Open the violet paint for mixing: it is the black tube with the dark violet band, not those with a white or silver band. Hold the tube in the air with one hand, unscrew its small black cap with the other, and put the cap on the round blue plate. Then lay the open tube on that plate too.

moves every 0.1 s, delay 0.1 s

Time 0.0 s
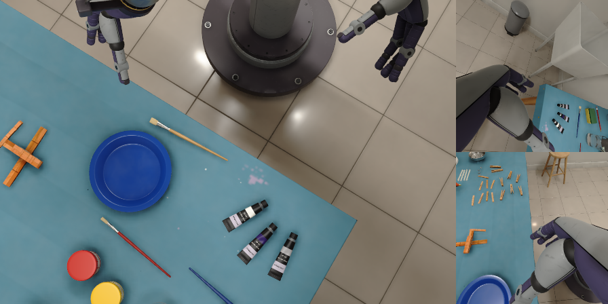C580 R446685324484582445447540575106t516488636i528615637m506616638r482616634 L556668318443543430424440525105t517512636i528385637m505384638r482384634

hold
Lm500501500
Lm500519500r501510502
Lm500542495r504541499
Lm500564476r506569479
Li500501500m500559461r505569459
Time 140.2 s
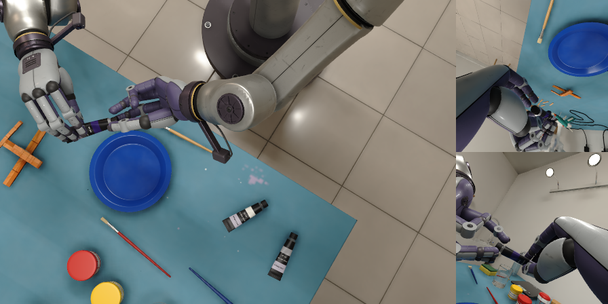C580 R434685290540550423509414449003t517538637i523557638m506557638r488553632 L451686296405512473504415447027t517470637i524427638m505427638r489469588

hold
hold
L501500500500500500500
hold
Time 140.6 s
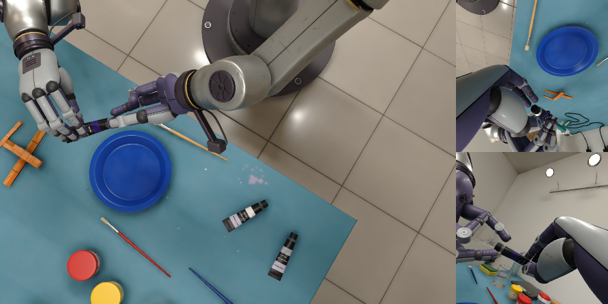C580 R434685290540550423509414449003t517538637i523557638m505557638r488553632 L451686296405513473501411454027t517470637i524427638m506427638r489469588

hold
L499501499500500501500t500496500i500503500m500503500
L498502499500500502500t500494500i499505500m500505500
L498503500i499505500m500505500
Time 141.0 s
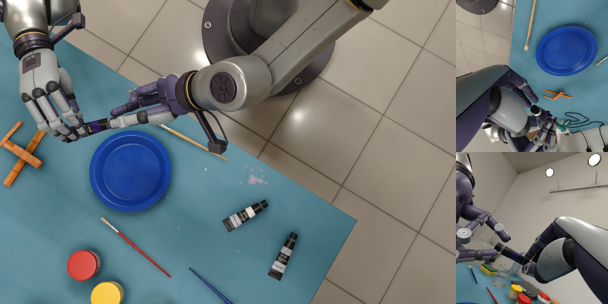C580 R434685290540550423509414449003t517538637i523557638m506557638r488553632 L451686295404512473502411454021t517467637i524429638m505429638r489469588

L499501500500500501500t500495500i499506500m500505500
Lt500495500i499506500m500505500
Lt500495500i499506500m500505500
Lt500500499i499506500m500505500
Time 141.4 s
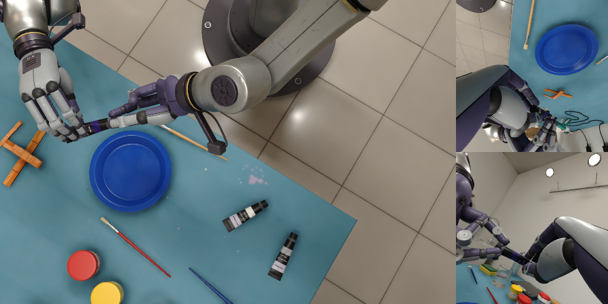C580 R434685290540550423509414449003t517538637i523557638m506557638r488553632 L450686295404511473503411454011t517463638i524436638m505436638r489469588

Li500500499m500505500
Lt500500499m500505500
Li500499499m500505500
Lt501493498i499506499m500502498r500500499
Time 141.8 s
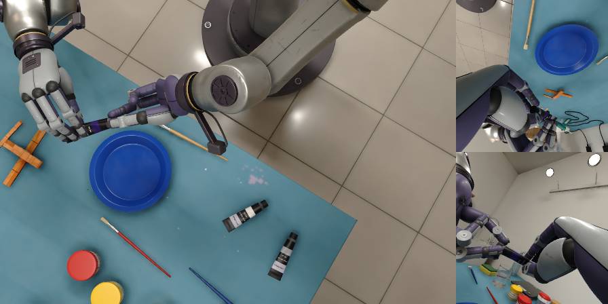C580 R434685290540550423509414449003t517538637i523557638m505557638r488553632 L450686295404511473503411454010t517465637i524436638m506440639r489469588

Lt501488497i499509499m500503497r500502495
Lt501490498i499506499m500502498
Lt500489497i499506498m500504498r500501495
Lt500488496i499507497r500501495
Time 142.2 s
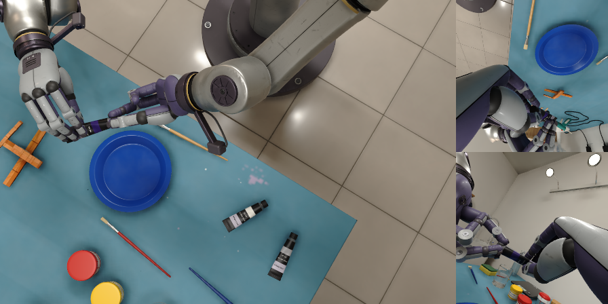C580 R434685290540550423509414449003t517538637i523557638m505557638r488553632 L450686295404511473503411454007t517463637i523438638m505440638r489471582

Lt501487496i499508497m500505497r500501495
Lt501485495i499509496m500507496r500501495
L499499503503500501500t502481494i499512496m500509496r500501495
L499498505508500502500t502480493m500509496r500501495
L499499503516499505500t502479492i499513495r500500495
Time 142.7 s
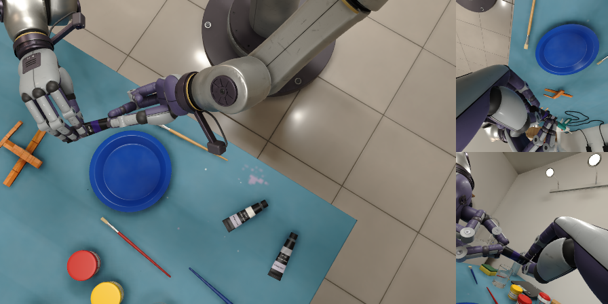C580 R434685290540550423509414449003t517538637i523557638m505557638r488554633 L450686296404511473504413452006t517462637i523438638m505441637r489472576

L500499501522498506500t502478492r500500496
L500499500516498504500i499514494r500500497
Lt502481493i499512495m500507496
hold
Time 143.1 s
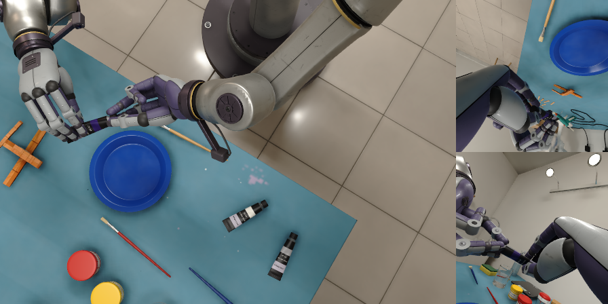C580 R434685290541550423509414449002t517538637i523557638m506557638r488554633 L450686296404512473510427433006t515462636i523439638m505441637r489472571

hold
L500500501503500502500t504481494
L500499501508500503500
L500499500511499503500
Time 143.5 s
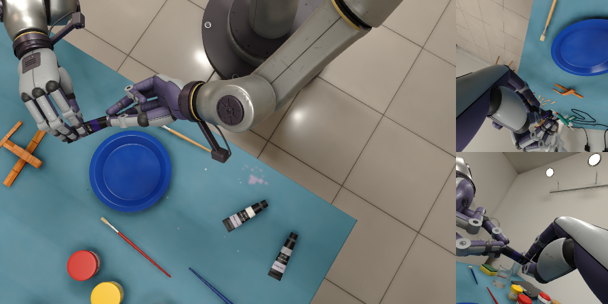C580 R434685290541550423509414449002t517538637i523557638m506557638r488554633 L450686296404511473511429430006t515462636i523439638m506441637r489472571

L500499500511499503500
L500500500507499502500i499511496m500507497
Lt505479493i499512496
L500500500501500501500t506477491i499513495m500509495
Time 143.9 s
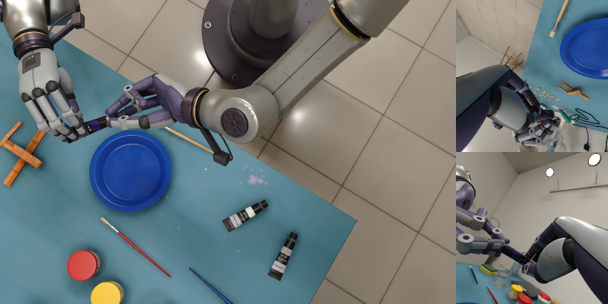C580 R434685290541550423509414449002t517538637i523557638m505557638r488554633 L450685296404511473514439422006t514462637i523439638m505441637r489472571

Lt507475490i499515494m500511494
Lt507473489
Li499516493
L500500501504500501500t507474490
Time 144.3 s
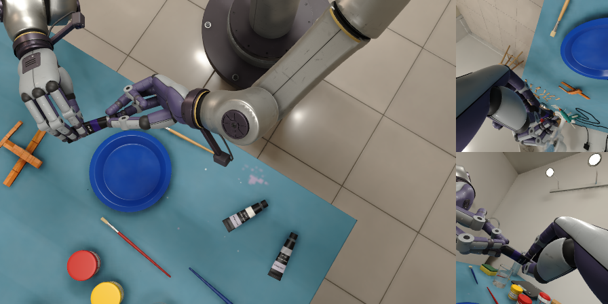C580 R434685290541550423509414449002t517538637i523557638m506557638r488554633 L450685296404511474515439422005t514462636i523439638m505441637r489472571

L500499500508499502500
L500499500511499503500
L500499500511499504500
L500500500507499502500
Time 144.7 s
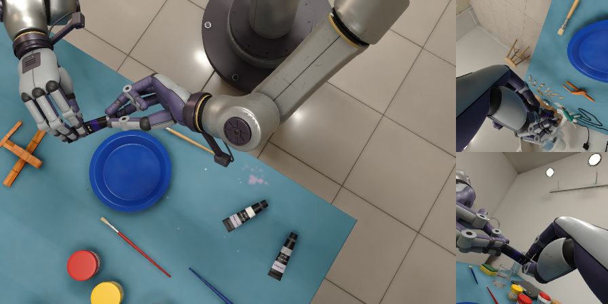C580 R434685290541550423509414449002t517538637i523558638m506557638r488554633 L450685296404511474518451414005t514462636i523439638m505441637r489472571

L500500500503499501500
Lt509474489
Rt501525490m500497498
L500500500501500500500
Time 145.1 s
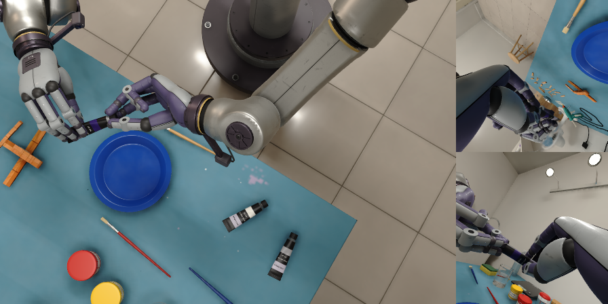C580 R434685290541550423509414449002t517538637i523558638m506557638r488554633 L450685296404511473519454413005t514462636i523439638m505441637r489472571

L500500500504500501500
L500501500508499502500
L500500500511499503500t510474490
L500499500511499504500
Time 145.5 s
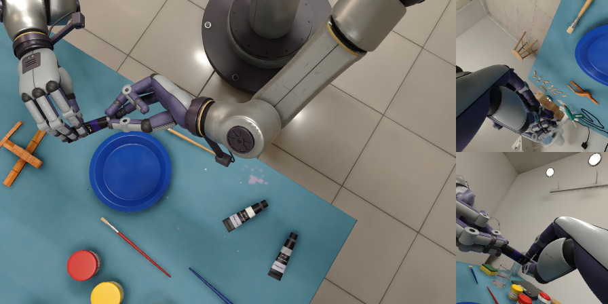C580 R434685290541550424509414449002t517538637i523558638m505557638r488554633 L450685296404511474521463409005t515462636i523440638m505441638r489472571

L500500500507499503500
hold
L500500500501500500500
hold
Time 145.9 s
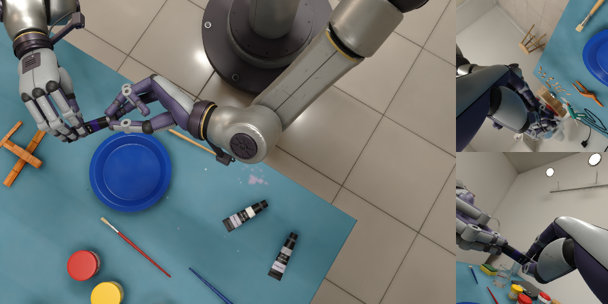C580 R434685290541550424509414449002t517539637i523558638m505557638r488554633 L450685296404511473522469407005t515462636i523440638m505441638r489472571

hold
L500500500504499501500
L500500500508499503500
Rt500525491m500498499 L500500500511499504500
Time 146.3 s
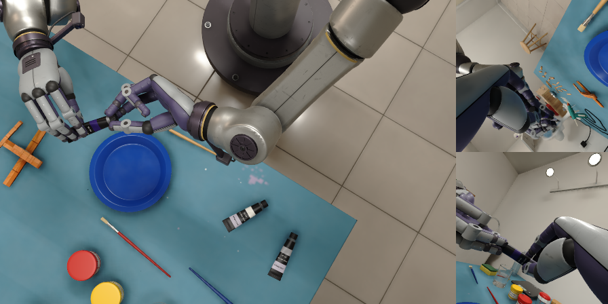C580 R434685290541550424509415449002t517539637i523558638m505557638r488554633 L450685296404511473523475406005t515462636i523440637m506440638r489472571

L500499500512499504500
L500500500508499502500
hold
Lt510473489
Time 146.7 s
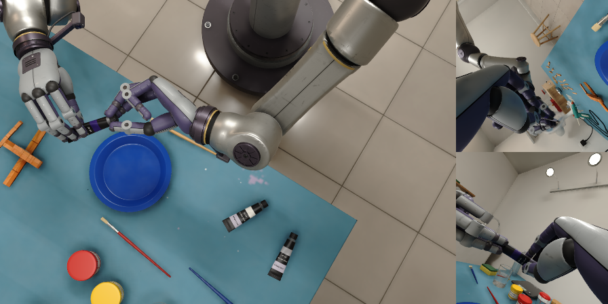C580 R434685290541550424509415449003t517539637i523558638m505557638r488554633 L450685296404511473525486404005t515462636i523440638m505440638r489472571

hold
hold
hold
hold
hold
hold
Lt511473489
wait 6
L500500500505500501500
L500500499509499503500
Rt499524491i498481491r501493496 L500500499515498505500
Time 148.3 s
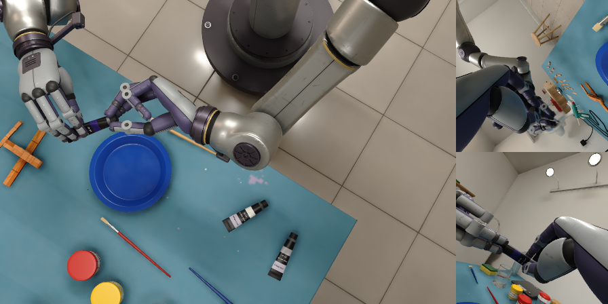C580 R434685290541550424509415449003t517539637i523558638m506557638r488554633 L450685296404511474525490404005t515462636i523440638m505441637r489472571

L500500500518498505500
L500500499513499504500t503477491m500513493
Ri498480490r500498499 L501499499505499502500t493487495i499508497m500506497
hold
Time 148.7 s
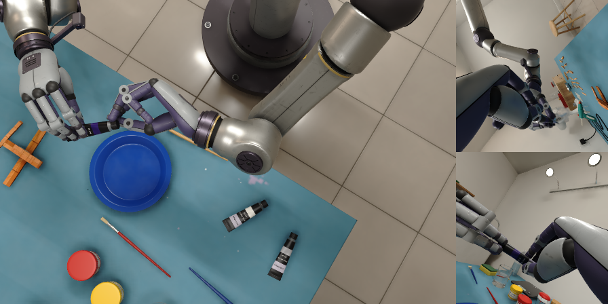C580 R434685290540550423509414449002t517539637i523559639m506556637r488550631 L450685296404511474527511404000t526451633i523443636m506448634r489472571

Lt494486494i499511496m500504498
Lt495484493i499514495m500505497
L500501499503500501500
L500503500508499502500t495483492i499515494m500506497
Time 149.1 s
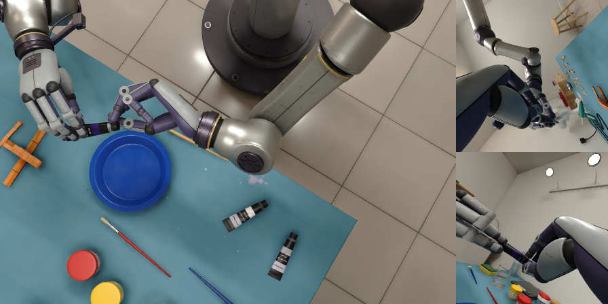C580 R434685290540550423509414449002t518539637i523559638m505556637r488551631 L450685296404511474528512405000t525451634i523441638m506449634r489472571

L501502500515498504500i499516493
L501500499518498505500t495486494i499515494m500503499
L500501499513499504500t496484493m500503499
Lt496483492i499516493m500504498
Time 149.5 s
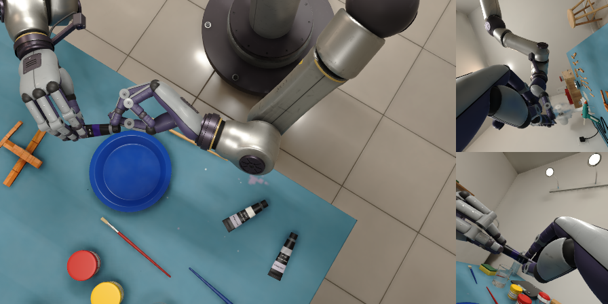C580 R434685290540550423509414449002t517539637i523559638m505556637r488551631 L450686296404511474528533410000t524451634i523441638m505451633r489472571

Lt496482492i499517493
hold
L501500500t497483492i499516494
L505500502t495492496i499509496m500496501r500500504
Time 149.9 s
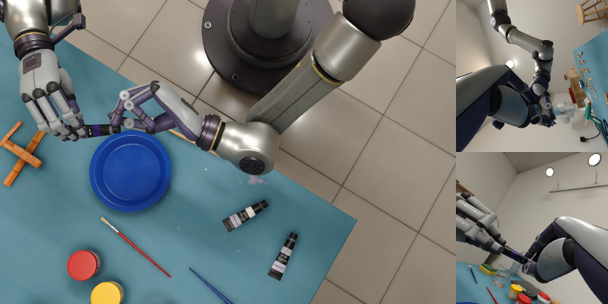C580 R434685290540550423509414449002t517539637i523559638m506556637r488551631 L450686296404510474528535411000t524450634i523441639m505452633r489472571

L510501505t493509501i500496499m500486503r500499510
L511501506t493520503i501488500m500481504r500498514
L509500505t494520503i501488500m500478503r500497514
Rt498524490r500498499 L507499503t497517502i501488500
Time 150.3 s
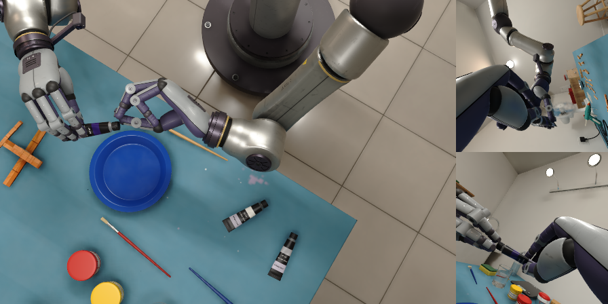C580 R434685290540550423509414449002t517539637i523558638m505557637r488553632 L454686298404511474528535411011t518462636i524434638m505436637r489471582

L504499501497500499500t499506501
L502500501481502494500
L500500501463504489500t500499500
L500499500454505487500
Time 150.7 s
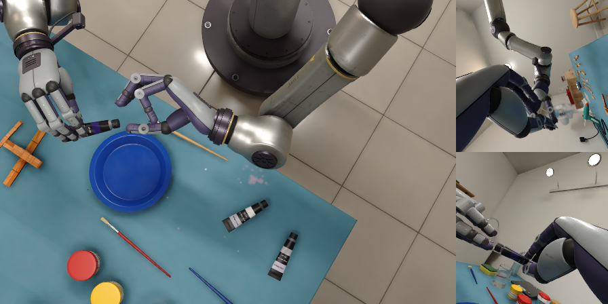C580 R434685290540550423509414449002t516539637i523558638m506557638r488554632 L456686298404511473528516405031t517472637i525425638m506425638r489469589

L500500500453506486500
L500500500453505486500
L500499500453505487500
L500499500454505486500
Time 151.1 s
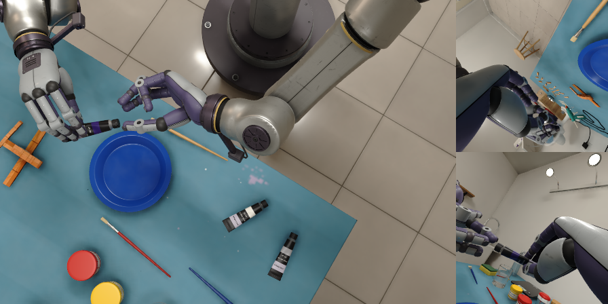C580 R434685290540550423509414449002t516539637i523558638m505557638r488554632 L455686298404510473517445418030t517472637i525425638m506425638r489469589

L500500500457505487500
L500500500473503492500
hold
L500500500
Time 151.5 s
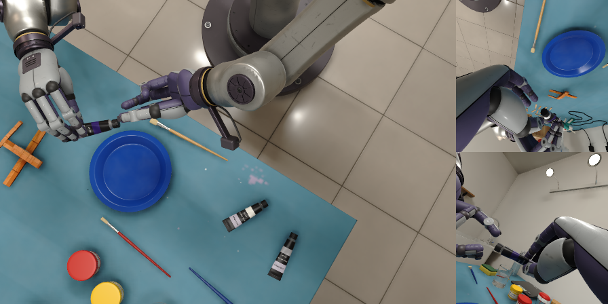C580 R434685290540550423509414449002t516539637i523558638m505557638r488554632 L456686298404510474503411455030t517472637i525425638m505425638r489469589

hold
L499500499t500498500i500502500m500502500
L495502494500503502500t500496500m500501500r500500499
L492503489500505503500t500492498i500504499m500503499r500501496
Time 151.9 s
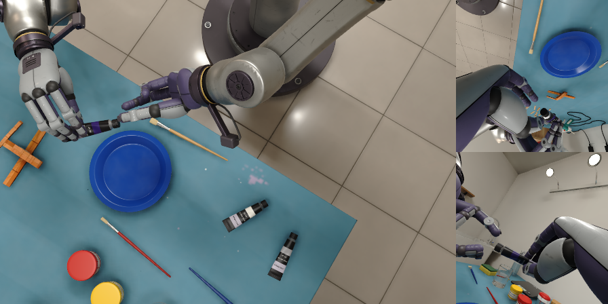C580 R434685290540550423509414449002t516539637i523558638m505557638r488554632 L455686298404511474503411455030t517471637i525425638m506425638r489469589

L490503490500504503500t500499500i500501500m500500501r500500499
Rt500525491i498481492r501495498 L489502494t500502500m500501500r500500501
L492501498
hold
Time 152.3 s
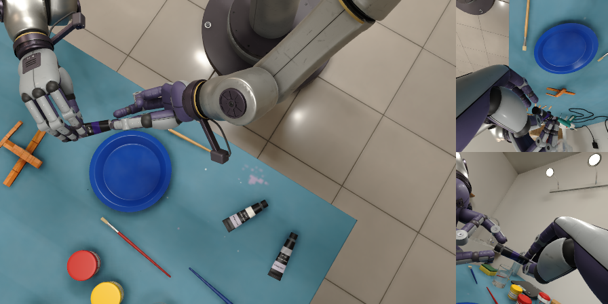C580 R434685290540550423509414449002t516538637i523557638m505557638r488554633 L451687295402507479503411455025t517468637i524427638m506427638r489470588

hold
hold
L501500499t500496500i500505500m500504500
hold
L500499499t500496500i499505500m500504500
